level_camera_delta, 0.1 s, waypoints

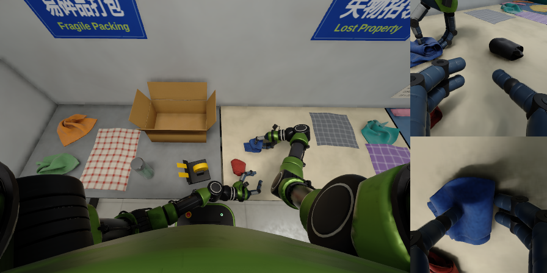R 332 887 416, -34 94 8, 92 34 -21, 38, tips 0 -28 146, 12 26 147, -12 27 147. L 255 822 196, 78 24 58, 59 0 -80, 32, tips 0 25 146, 12 -24 147, -12 -24 147. Base. Head 0 62. Camera 1712, 0 88 47, 100 0 0

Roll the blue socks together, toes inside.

R493496501500500500485t500508500i500492500m500492500 L499500500500501500501t500501500i500500500m500500500 B500500500 E501500
